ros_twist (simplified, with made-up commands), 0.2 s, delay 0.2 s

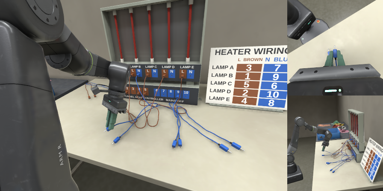R 491 18 72, -30 29 -91, 70 71 0, 12. Base. Camera 45 -176 430, 89 8 -45, 5 -99 -9

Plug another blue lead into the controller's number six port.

twist: {linear: {x: 0.078, y: -0.087, z: 0.064}, angular: {x: 0.02, y: 0.01, z: -1.43}}
gripper: {position: 0.000}
cmd_vel: {linear: {x: 0.000, y: 0.000}, angular: {z: 0.00}}
